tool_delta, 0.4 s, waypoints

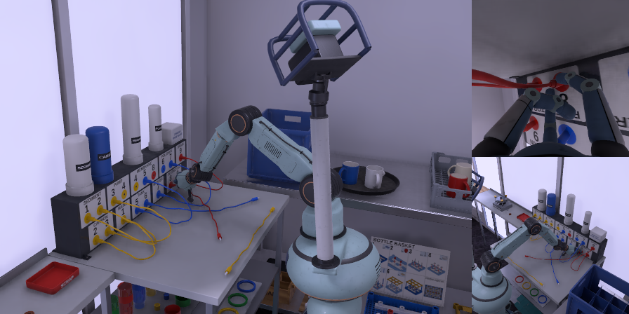R -253 853 2033, -50 54 68, -82 -54 -17, 29, tips 0 28 101, 17 9 147, -17 9 147. Base. Camera 889, 1 33 94, 100 -2 0

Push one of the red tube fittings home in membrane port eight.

R500500497511507497499t500500500i500500500m500500500 B500500500
